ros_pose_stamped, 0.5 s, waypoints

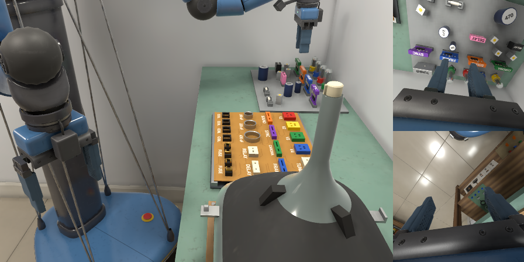R 357 -301 862, 0 0 -100, 14 99 0, 94. L 481 520 907, 3 2 -100, -51 86 0, 39. Base. Camera 782 -547 1221, -48 72 -51, 84 55 -2
right_pose: {position: {x: 0.3573, y: -0.3015, z: 0.8616}, orientation: {x: -0.072, y: -0.997, z: -0.002, w: 0.000}}
right_gripper: {position: 0.0940}
left_pose: {position: {x: 0.4811, y: 0.5200, z: 0.9074}, orientation: {x: -0.265, y: 0.964, z: 0.005, w: 0.015}}
left_gripper: {position: 0.0385}
base: {forward: 0.0000, left: 0.0000, turn_left: 0.000}

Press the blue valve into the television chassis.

right_pose: {position: {x: 0.3571, y: -0.3013, z: 0.8619}, orientation: {x: -0.072, y: -0.997, z: -0.002, w: 0.000}}
left_pose: {position: {x: 0.5063, y: 0.6540, z: 0.8716}, orientation: {x: -0.251, y: 0.953, z: 0.041, w: 0.164}}
base: {forward: 0.0001, left: 0.0000, turn_left: 0.000}
